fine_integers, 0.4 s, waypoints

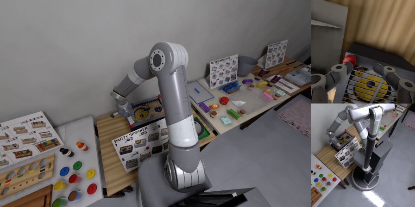R 511 181 200, -2 -1 -100, 95 31 -2, 41, tips 0 -33 175, 30 122 159, 0 31 178, -30 123 159. Base. Camera 11 131 943, 61 -21 -77, -32 -95 0
51068,18064,20043,-18333,-25330,284,4123,0,-3342,17458,3034,12232,15916,0,3112,17824,-3034,12302,15855,0,0,0

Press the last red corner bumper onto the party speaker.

51068,18064,19843,-18419,-25431,4,6449,0,-5009,17738,3034,12585,15571,0,4461,17824,-3034,12548,15615,27,0,-9
